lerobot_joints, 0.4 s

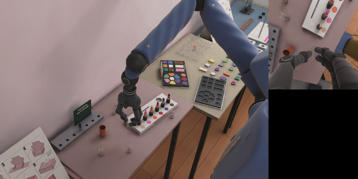R joints 119 21 -116 117 -63 19 -8, 637 -10 136, -3 2 -100, -98 -21 2, 7, tips 0 -14 175, 15 13 177, -15 18 178. Torso joints 623. Camera 105 819 1211, 39 -64 -66, -83 -56 4
{"j1.pos": 119.4, "j2.pos": 21.2, "j3.pos": -116.2, "j4.pos": 117.5, "j5.pos": -63.2, "j6.pos": 18.7, "j7.pos": -7.7, "grip.pos": 5, "thumb_x.pos": 0.0, "thumb_y.pos": -14.3, "thumb_z.pos": 175.3, "index_x.pos": 15.2, "index_y.pos": 13.2, "index_z.pos": 177.0, "middle_x.pos": -15.2, "middle_y.pos": 17.9, "middle_z.pos": 177.7, "t1.pos": 622.7}

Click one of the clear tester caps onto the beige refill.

{"j1.pos": 122.6, "j2.pos": 29.5, "j3.pos": -118.3, "j4.pos": 120.6, "j5.pos": -65.4, "j6.pos": 20.0, "j7.pos": -8.8, "grip.pos": 0, "thumb_x.pos": 0.0, "thumb_y.pos": 7.7, "thumb_z.pos": 164.3, "index_x.pos": 15.2, "index_y.pos": -2.9, "index_z.pos": 170.0, "middle_x.pos": -15.2, "middle_y.pos": -2.2, "middle_z.pos": 168.7, "t1.pos": 623.2}
